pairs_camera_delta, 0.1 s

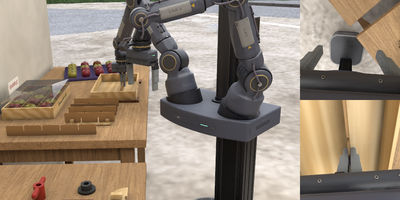R -145 -85 2022, 3 95 30, 100 -2 -1, 3. L -26 -56 1292, 3 95 31, -71 -20 68, 110. Base. Camera 578, -3 -95 -31

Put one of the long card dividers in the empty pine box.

R: position x=+1 y=+9 z=+2 rotation rx=+0.1 ry=+0.0 rz=+0.1 grip=-3 | L: position x=+0 y=+0 z=+0 | base forward=+0 left=+0 turn_left=+0.0
